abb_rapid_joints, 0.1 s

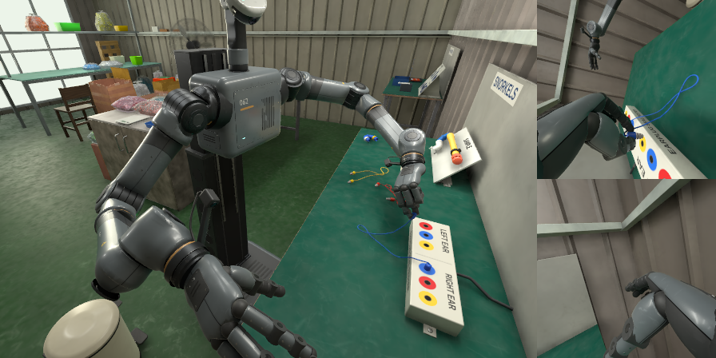R joints -14 45 31 103 -102 35 -154, 557 -455 243, 69 50 -52, 70 -64 32, 96, tips 17 -13 122, 29 106 123, 6 107 125, -18 107 121. L joints 58 63 -75 86 -37 30 62, 627 91 112, 55 -24 -80, 18 97 -17, 0, tips 16 -34 123, 24 -57 125, 6 -45 64, -14 -43 57. Torso joints 631. Base. Camera 651 -610 559, -53 67 -51, 79 62 0
T_ROB_R: MoveAbsJ [-14.1,45.2,30.9,102.9,-101.6,35.0,-154.4], vmax, fine, tool0;
T_ROB_R: g_MoveTo 96.0;
T_ROB_R: Set_thumb [16.8,-12.7,121.9];
T_ROB_R: Set_index [29.1,106.0,123.5];
T_ROB_R: Set_middle [5.6,107.0,124.6];
T_ROB_R: Set_ring [-18.0,106.8,121.1];
T_ROB_L: MoveAbsJ [57.5,63.1,-74.6,86.1,-37.1,30.5,61.9], vmax, fine, tool0;
T_ROB_L: g_MoveTo 0.1;
T_ROB_L: Set_thumb [16.3,-34.3,123.1];
T_ROB_L: Set_index [24.4,-56.8,124.6];
T_ROB_L: Set_middle [5.6,-44.9,64.4];
T_ROB_L: Set_ring [-13.5,-42.7,57.4];
Set_torso [631.0];
Set_base [0.0,0.0,0.0];

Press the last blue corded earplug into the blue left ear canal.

T_ROB_L: MoveAbsJ [47.3,59.8,-64.9,84.4,-31.2,28.1,49.8], vmax, fine, tool0;
T_ROB_L: g_MoveTo 0.0;
T_ROB_L: Set_thumb [18.5,-43.1,120.2];
T_ROB_L: Set_index [23.4,-47.5,120.9];
T_ROB_L: Set_middle [5.6,-45.2,63.4];
T_ROB_L: Set_ring [-13.4,-42.7,57.4];
